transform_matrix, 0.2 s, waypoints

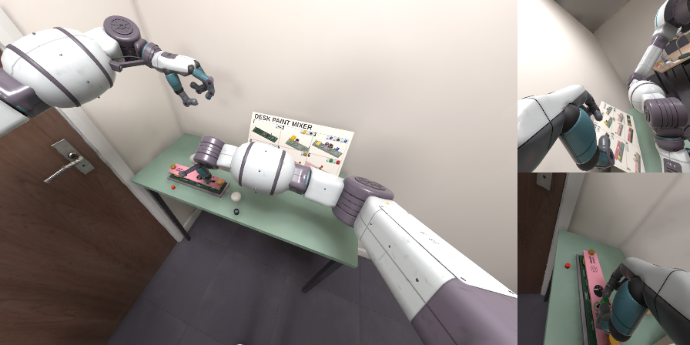R 639 321 78, 2 2 -100, 73 68 3, 2, tips 24 41 133, 27 72 135, 9 54 81. L 711 279 383, 1 -42 -91, -1 91 -42, 20, tips 24 -30 133, 25 -87 135, 9 -54 92. Base. Head 9 48. Camera 191 13 647, 67 11 -74, 16 -99 0
right matrix: -0.684 0.729 0.025 0.639 0.730 0.684 0.022 0.321 -0.001 0.033 -0.999 0.078; gripper: 0.002; thumb: 0.024 0.041 0.133; index: 0.027 0.072 0.135; middle: 0.009 0.054 0.081
left matrix: -1.000 -0.010 0.012 0.711 -0.015 0.908 -0.420 0.279 -0.007 -0.420 -0.908 0.383; gripper: 0.020; thumb: 0.024 -0.030 0.133; index: 0.025 -0.087 0.135; middle: 0.009 -0.054 0.092
base: 0.000 0.000 0.000
head: 0.158 0.832

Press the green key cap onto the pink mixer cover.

right matrix: -0.684 0.729 0.023 0.639 0.729 0.684 0.033 0.322 0.009 0.039 -0.999 0.075; gripper: 0.000; thumb: 0.024 0.044 0.132; index: 0.028 0.069 0.134
left matrix: -1.000 -0.010 0.013 0.711 -0.015 0.908 -0.420 0.279 -0.008 -0.420 -0.908 0.384; gripper: 0.021; thumb: 0.024 -0.029 0.133; index: 0.026 -0.087 0.136; middle: 0.009 -0.054 0.093
head: 0.156 0.833
